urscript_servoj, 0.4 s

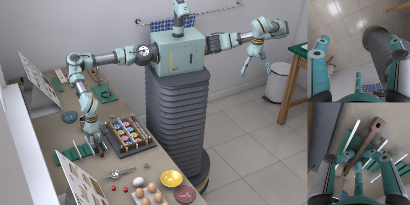R joints 50 95 -72 106 -116 81 -111, 304 -559 38, 0 0 -100, 18 -98 0, 25, tips 0 -21 146, 18 10 147, -17 10 147. L joints 125 58 -89 117 -111 138 -58, 358 288 354, 0 0 -100, 34 -94 0, 142, tips 0 82 147, 71 -41 147, -71 -41 147. Torso joints 325. Base. Camera 1670 -656 1200, -79 24 -56, 30 95 -1
servoj([0.8780, 1.6596, -1.2529, 1.8515, -2.0278, 1.4158, -1.9432]) # right
rq_move(210) # right
set_thumb([0.000, -0.021, 0.146]) # right
set_index([0.018, 0.010, 0.147]) # right
set_middle([-0.017, 0.010, 0.147]) # right
servoj([2.1732, 1.0180, -1.5540, 2.0496, -1.9394, 2.4022, -1.0149]) # left
rq_move(0) # left
set_thumb([0.000, 0.082, 0.147]) # left
set_index([0.071, -0.041, 0.147]) # left
set_middle([-0.071, -0.041, 0.147]) # left
set_torso([0.325])
set_base([0.000, 0.000, 0.0000])

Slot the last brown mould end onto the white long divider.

servoj([0.8722, 1.6593, -1.2593, 1.8570, -2.0281, 1.4002, -1.9309]) # right
rq_move(236) # right
set_thumb([0.000, -0.015, 0.146]) # right
set_index([0.010, 0.007, 0.147]) # right
set_middle([-0.010, 0.005, 0.147]) # right
set_base([0.000, 0.000, 0.0001])
